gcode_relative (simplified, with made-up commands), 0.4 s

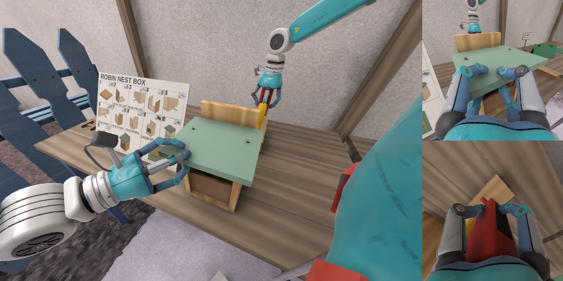R 402 -583 1008, 3 0 -100, -91 -42 -3, 34, tips 0 -24 122, 22 0 122, 0 23 122, -26 0 122. L 334 -155 1046, -11 -99 -1, -71 7 71, 17, tips 0 18 121, 19 0 122, 0 -13 123, -13 0 122. Base. Head -42 38. Camera 141 -58 1248, 59 -53 -62, -67 -74 0

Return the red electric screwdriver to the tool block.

T1 G91 G1 X0.7 Y0.6 Z-7.8 A0.0 B0.0 C0.0 S19.5
T2 G91 G1 X0.0 Y0.0 Z0.0 A0.0 B0.0 C0.0 S2.1
